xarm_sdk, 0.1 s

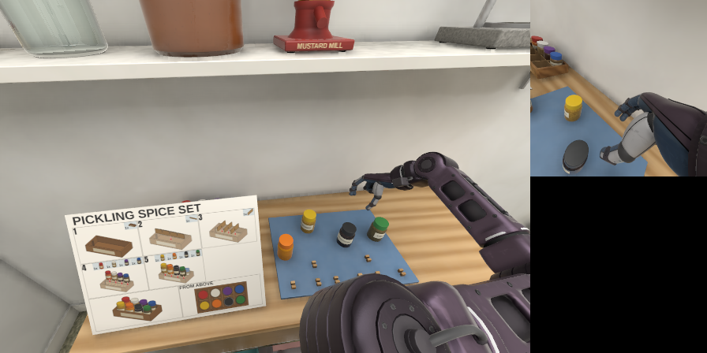R 165 -590 168, 15 27 -95, 88 -48 0, 52, tips 13 7 104, 20 71 105, 6 72 105, -8 34 55, -18 33 50. Base. Head -50 38. Camera 104 -70 604, 51 -60 -62, -76 -64 0
arm.set_servo_cartesian([165.1, -590.1, 168.5, -179.9, -17.9, 61.3])
arm.set_gripper_position(550)
arm.move_thumb(12.8, 6.9, 104.4)
arm.move_index(19.9, 71.5, 105.3)
arm.move_middle(5.8, 71.9, 105.2)
arm.move_ring(-8.1, 34.0, 54.9)
arm.move_little(-18.2, 32.7, 49.6)
base.move(0.0, 0.0, 0.0)
head.move(-49.9, 38.3)

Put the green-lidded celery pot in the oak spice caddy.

arm.set_servo_cartesian([117.5, -613.3, 151.0, -179.8, -19.1, 61.8])
arm.set_gripper_position(551)
arm.move_thumb(12.8, 7.0, 104.4)
arm.move_index(19.7, 72.1, 105.2)
arm.move_middle(5.8, 72.5, 105.2)
arm.move_ring(-8.0, 34.0, 54.3)
arm.move_little(-18.0, 32.7, 49.6)
base.move(0.2, 0.0, 0.0)
